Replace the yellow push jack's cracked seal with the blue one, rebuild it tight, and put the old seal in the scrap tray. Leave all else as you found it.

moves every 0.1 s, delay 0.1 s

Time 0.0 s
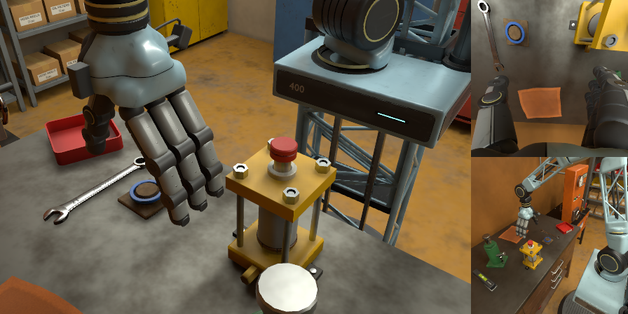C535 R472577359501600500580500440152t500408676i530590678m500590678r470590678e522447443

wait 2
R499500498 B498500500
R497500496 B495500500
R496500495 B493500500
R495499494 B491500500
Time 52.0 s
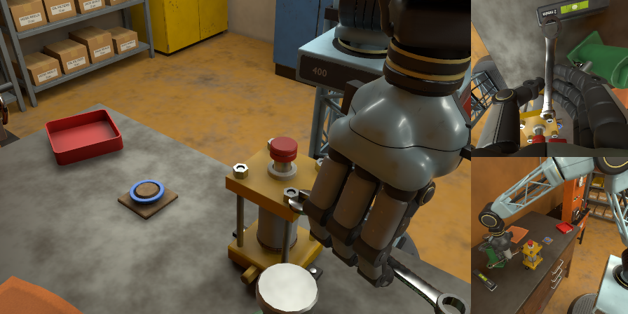C535 R535579329494600496420493440012t500480675i530515677m500515677r470516677e550455433

hold
hold
R497499503
R493499505
R492499506
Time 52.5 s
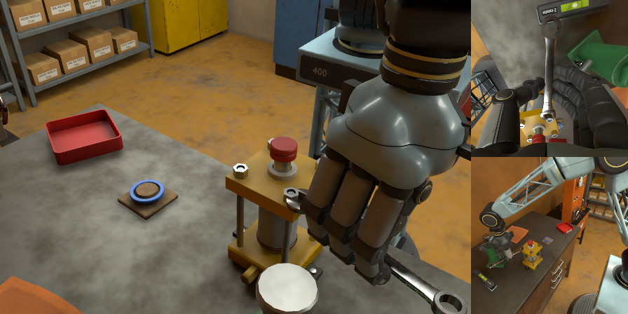C535 R534579329494600496421493440012t500480675i530515677m500515677r470516677e550455434

R494499505
R498499505
R502499505500498500500
R504500506500495500500
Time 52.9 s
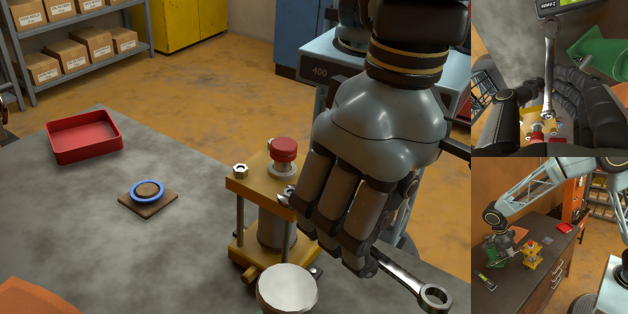C535 R532579331495600496421493440012t500480675i530515677m500515677r470516677e550454435

R505500507500492500500
R505499508500489500500
R505499509500488500500
R503500507500492500500
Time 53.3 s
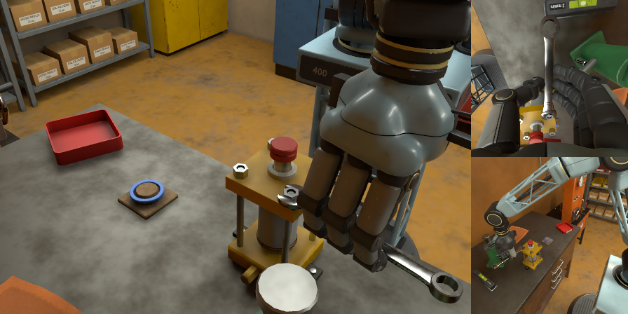C535 R534579333495600495428493431012t500480675i530514677m500515677r470516677e550453437

hold
hold
R499499502
R499499501
R499499499
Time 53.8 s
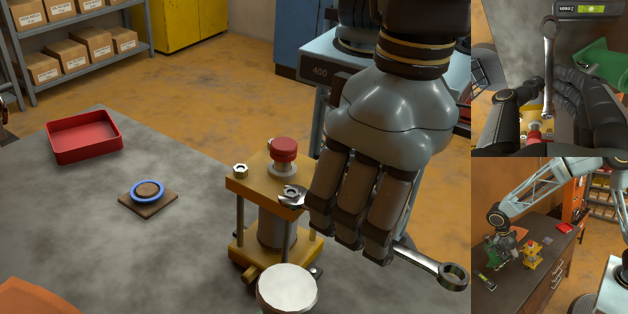C535 R535579335495600495433493426012t500480675i530514677m500515677r470516677e550453439

R500500497500501500500
R504500496
R509499494500501500500
R514498493
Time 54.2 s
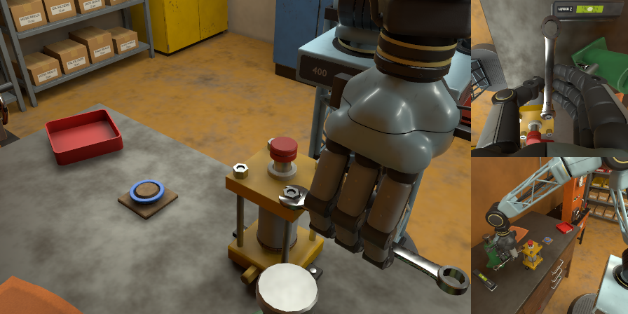C535 R536579334495600495432493427012t500480675i530515677m500515677r470516677e550453438

R515498493
R514499500500497500500
R512499508500494500500
R514499517500492500500
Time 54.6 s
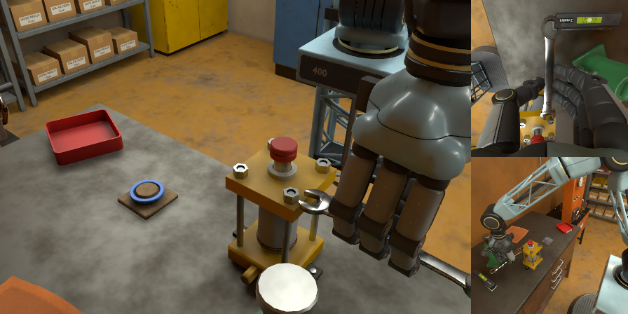C535 R541578331495600495433493426012t500480675i530514677m500515677r470516677e552453437

R519499523500491500500
R525500530500489500500
R528500534500488500500
R527500533500488500500
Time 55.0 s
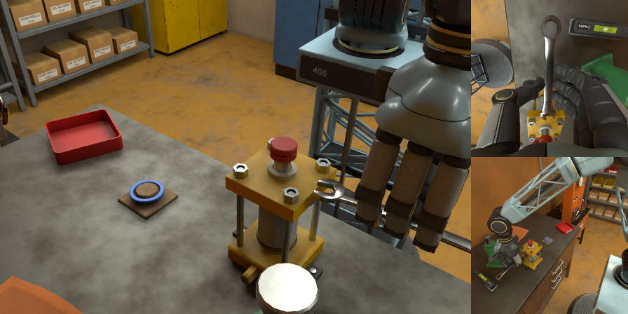C535 R549578340496600494443493418012t500480675i530514677m500515677r470516677e555449444

R523500528501489500500
R517500520501491500500
R511500513501493499500
R503500508
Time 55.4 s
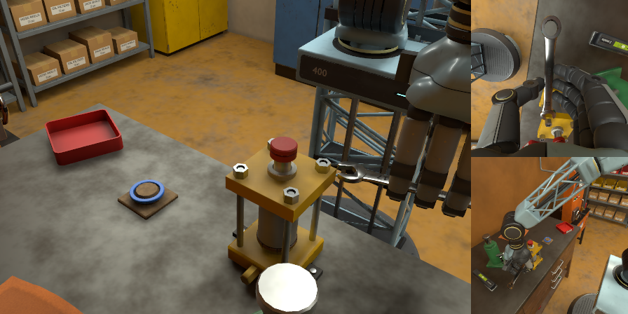C535 R558579352496600493456492410012t500480675i530514677m500515677r470516677e560445453

R496500505
R494499502500500500500
R495499501
hold
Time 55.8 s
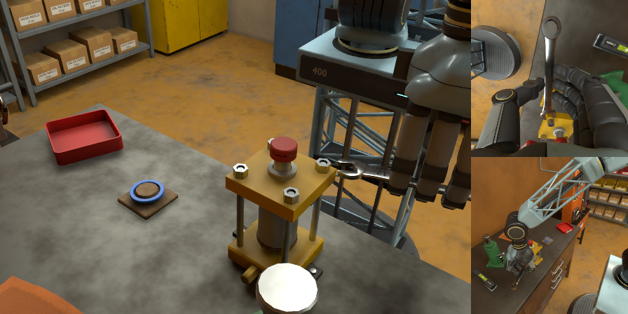C535 R558579354497600494459493409012t500480675i530514677m500515677r470516677e560445455

R498499501t500519493i500487494m500491497
hold
hold
hold
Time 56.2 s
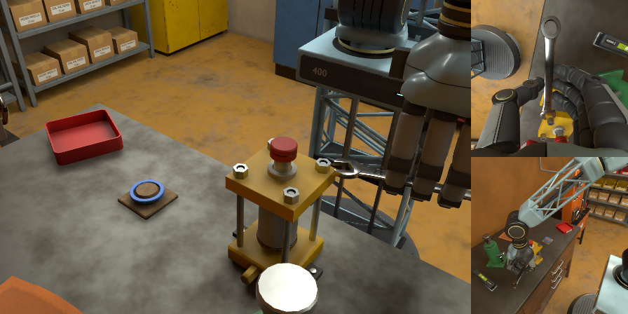C535 R557579354497600494459493409012t500479675i530514677m500515677r470516677e560444455

hold
hold
R498499500
R496499500
R495499501
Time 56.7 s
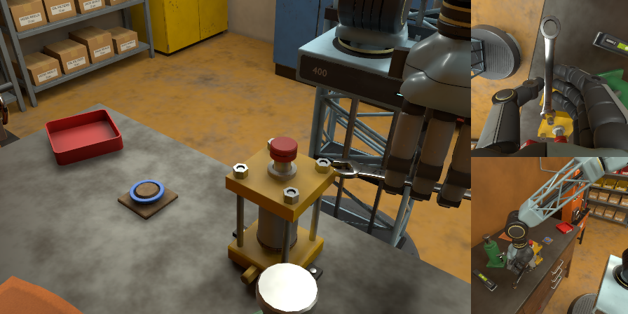C535 R557578354497600494459493409012t500479676i530514677m500515677r470515677e560444455

R495499501
R495499501
R494500501
hold
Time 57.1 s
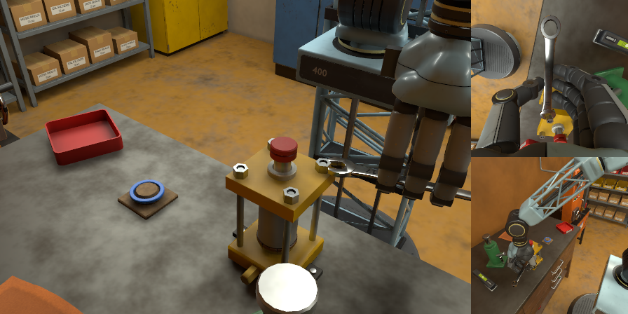C535 R555578355498600494459493409012t500479676i530514677m500515677r470515677e560444455

hold
hold
R501499500
R505499499t500521491i500488495r500488495
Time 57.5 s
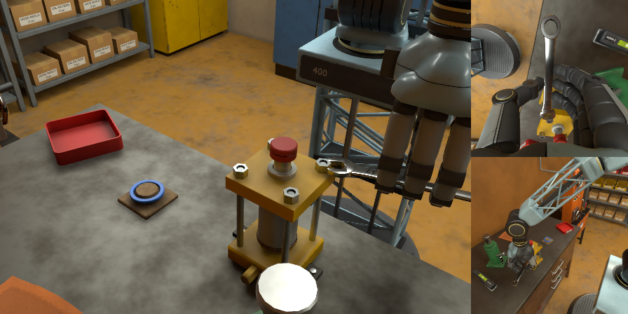C535 R555578355498600494459493409012t500479676i530514677m500515677r470515677e560445455

R509500498
R511500497
R507499497
R502499499
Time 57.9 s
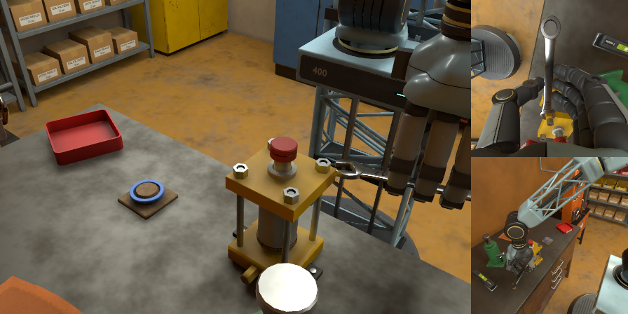C535 R558579354497600494459493409012t500479676i530514677m500515677r470515677e560445454

R499499501
R498500501
R497499501
hold
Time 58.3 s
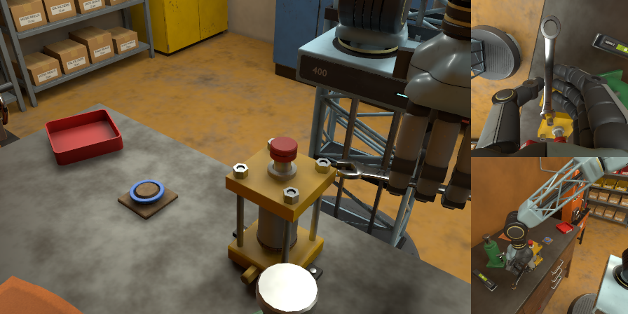C535 R558578354497600494459493409012t500479676i530514677m500515677r470515677e560445454

hold
hold
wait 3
R497500501
R494500502
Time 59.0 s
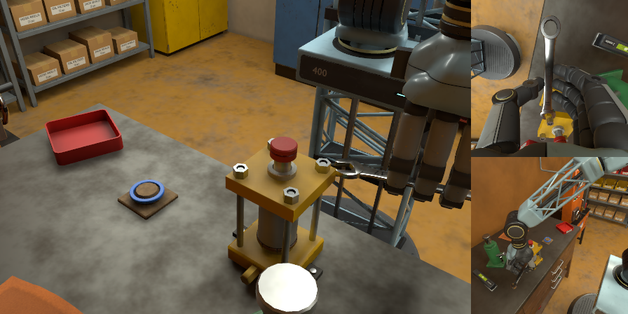C535 R557578354497600494459493409012t500479676i530514677m500515677r470515677e560445454

R493500502
R495499502
R495499502
R495499502
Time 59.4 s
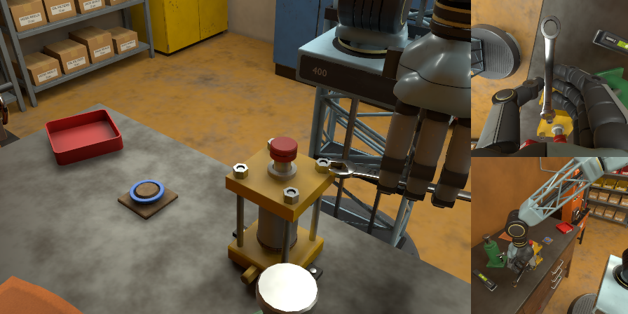C535 R555579354497600494459493409012t500479676i530514677m500515677r470515677e560445455

hold
hold
R500500500
R504500499
R508499498
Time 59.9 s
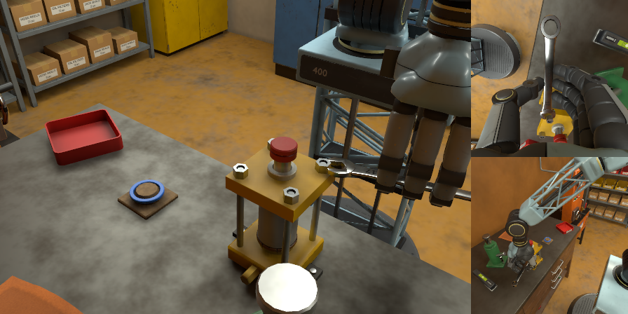C535 R555578355498600494459493409012t500479676i530514677m500515677r470515677e560444455

R511499497
R508499498
hold
R499500501
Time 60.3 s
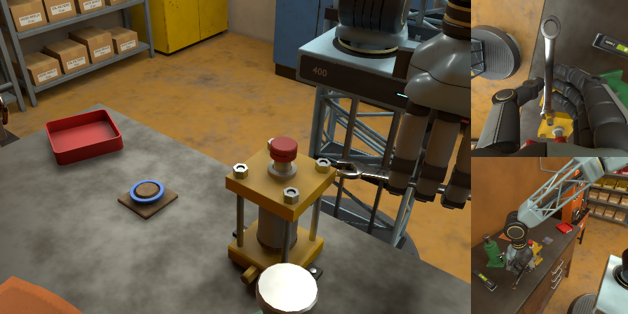C535 R558578354497600494459493409012t500479676i530514677m500515677r470515677e560445454

R498500501
R498499501
R498499501
hold
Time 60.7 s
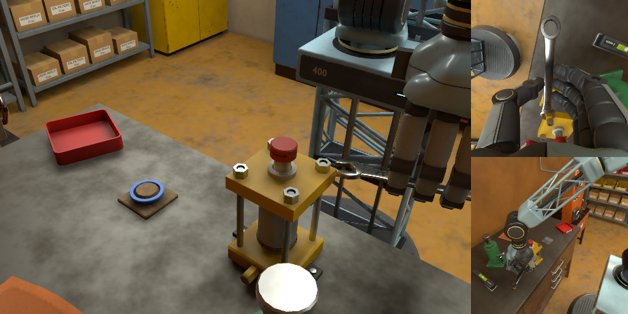C535 R558579354497600494459493409012t500479676i530514677m500515677r470515677e560445454

hold
hold
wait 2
R496499500
R494499501
